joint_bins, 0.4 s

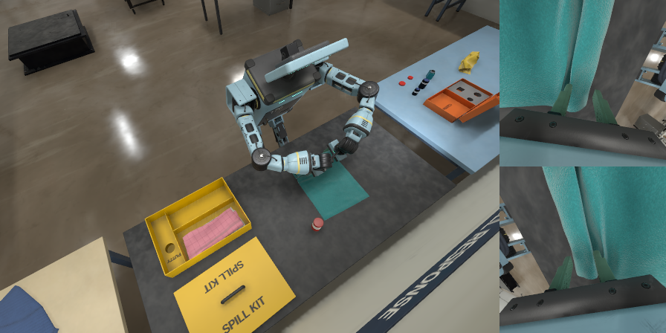R joints 103 19 -85 81 99 -100 -26, 462 -74 852, -43 0 -90, 90 -2 -43, 39. L joints 121 19 -112 84 118 -84 -33, 455 94 853, -44 1 -90, -90 1 44, 39. Torso joints 402. Base. Camera 902 -655 1973, -48 24 -85, 52 85 -6

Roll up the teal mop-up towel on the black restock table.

141 150 127 204 93 147 177 92 160 147 120 203 84 167 185 91 128 128 128 128
